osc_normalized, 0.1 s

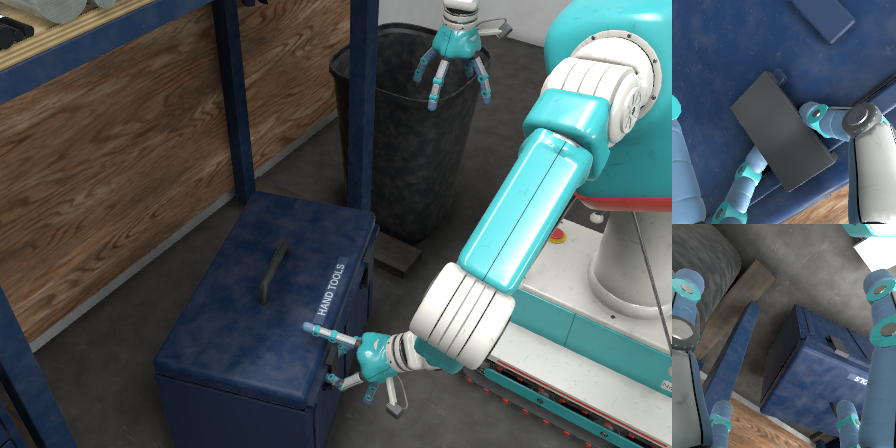R 418 14 536, 0 0 -100, 0 100 0, 126, tips 0 -73 123, 72 0 123, 0 72 123, -72 0 123. L 361 480 239, 78 26 -56, -31 95 1, 32, tips 0 23 123, 96 0 109, 0 -22 124, -96 0 109. Camera -49 1055 1188, 43 -61 -66, -82 -57 0

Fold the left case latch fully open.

[0.000, 0.000, 0.000, 0.000, 0.000, 0.000, -1.00, 0.000, 0.000, 0.000, 0.000, 0.000, 0.000, 0.000, 0.000, 0.000, 0.000, 0.000, 0.000, 0.000, 0.000, 0.000, 0.000, 0.000, 0.000, 1.00, 0.000, -0.019, -0.013, -0.014, 0.000, 0.008, 0.000, 0.015, -0.018, 0.014, 0.000, 0.008]
